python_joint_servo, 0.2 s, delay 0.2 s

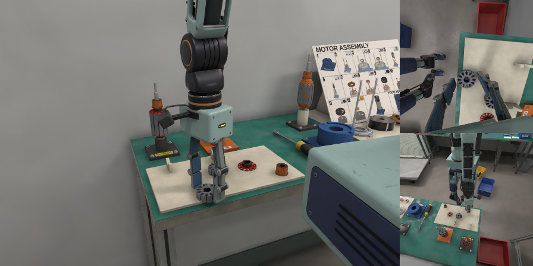R joints -33 43 -6 120 16 17 78, 391 188 28, 0 0 -100, 90 43 0, 63. Torso joints 427. Base. Camera -102 312 362, 90 -21 -38, -24 -97 -4
arm.servo_j([-0.577, 0.758, -0.113, 2.090, 0.274, 0.305, 1.357])
arm.gripper.move(0.063)
torso.move(0.427)
base.move(0.000, 0.000, 0.000)

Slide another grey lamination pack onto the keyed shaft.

arm.servo_j([-0.572, 0.767, -0.108, 2.090, 0.276, 0.295, 1.354])
arm.gripper.move(0.023)
